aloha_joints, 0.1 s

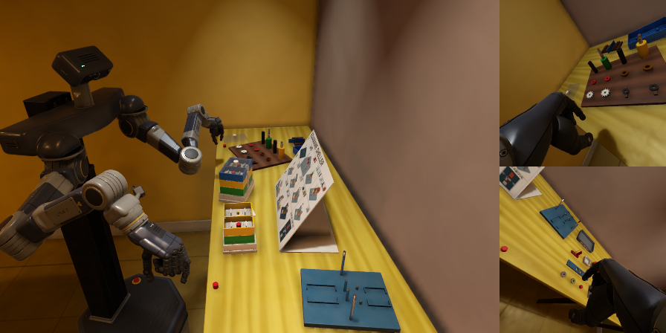R joints 70 87 -58 72 71 -81 -15, 546 -505 243, 3 -24 -97, 99 14 -1, 39, tips 15 9 124, 15 84 125, 6 43 74, -10 40 66, -22 39 60. L joints -11 67 76 115 -54 -73 -27, 347 534 127, 4 11 -99, -32 -94 -12, 15, tips 15 -26 124, 15 -68 126, 6 -44 74, -10 -40 66, -22 -39 59. Torso joints 563. Base. Camera 847 -990 795, -19 87 -46, 98 20 -2
[-0.187, 1.172, 1.322, 2.015, -0.946, -1.266, -0.470, 0.16, 0.015, -0.026, 0.124, 0.015, -0.068, 0.126, 0.006, -0.044, 0.074, -0.010, -0.040, 0.066, -0.022, -0.039, 0.059, 1.220, 1.524, -1.014, 1.264, 1.245, -1.408, -0.269, 0.41, 0.015, 0.009, 0.124, 0.015, 0.084, 0.125, 0.006, 0.043, 0.074, -0.010, 0.040, 0.066, -0.022, 0.039, 0.060, 0.563, 0.000, 0.000, 0.000]

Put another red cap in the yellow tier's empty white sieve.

[-0.056, 1.164, 1.343, 1.875, -0.953, -1.164, -0.375, 0.16, 0.015, -0.025, 0.124, 0.015, -0.068, 0.126, 0.006, -0.044, 0.074, -0.010, -0.040, 0.066, -0.021, -0.039, 0.059, 1.220, 1.522, -1.015, 1.266, 1.244, -1.407, -0.268, 0.41, 0.015, 0.009, 0.124, 0.015, 0.083, 0.125, 0.006, 0.043, 0.074, -0.010, 0.040, 0.066, -0.021, 0.039, 0.060, 0.564, 0.000, 0.000, 0.000]
